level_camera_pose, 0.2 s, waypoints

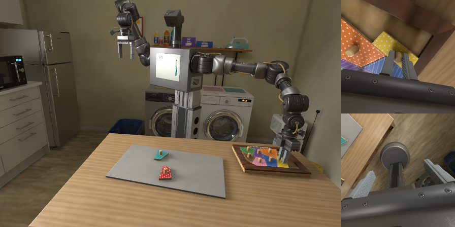R -270 70 1264, 0 100 0, -75 0 66, 110. L 575 500 845, 0 100 0, 13 0 -99, 18. Base. Camera 543, 1 32 95, 100 -5 0
R432517566500600500425500566110 L644625461500600500513500401018 B500500500

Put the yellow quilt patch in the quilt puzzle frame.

L644625461500600500513500401027
